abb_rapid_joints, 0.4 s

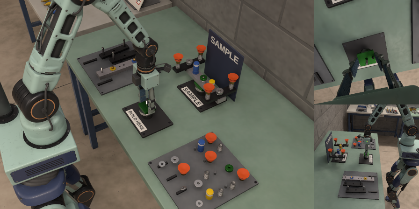R joints -10 27 1 123 0 30 6, 417 76 927, -1 0 -100, 8 -100 0, 57. Torso joints 416. Base. Camera 32 -833 1935, 30 63 -72, 90 -43 0
MoveAbsJ [-10.5,27.1,0.6,123.4,-0.3,29.9,6.5], vmax, fine, tool0;
g_MoveTo 56.8;
Set_torso [415.6];
Set_base [0.0,0.0,0.0];

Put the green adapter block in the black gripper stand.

MoveAbsJ [-10.5,27.7,0.5,123.6,-0.3,29.1,6.5], vmax, fine, tool0;
g_MoveTo 72.1;
Set_base [-0.3,-0.3,0.0];
